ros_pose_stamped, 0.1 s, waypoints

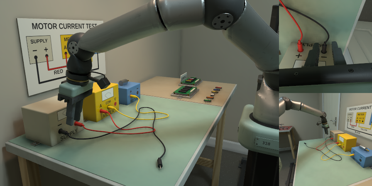R 412 -552 94, 5 -21 -98, 98 19 1, 26. Base. Camera 881 -62 363, -84 -46 -28, -48 88 -1
pose: {position: {x: 0.4124, y: -0.5525, z: 0.0940}, orientation: {x: 0.635, y: 0.765, z: -0.067, w: 0.085}}
gripper: {position: 0.0257}
base: {forward: 0.0000, left: 0.0000, turn_left: 0.000}

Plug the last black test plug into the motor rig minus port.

pose: {position: {x: 0.4100, y: -0.4855, z: 0.1040}, orientation: {x: 0.425, y: 0.899, z: -0.046, w: 0.095}}
base: {forward: -0.0007, left: 0.0000, turn_left: 0.000}
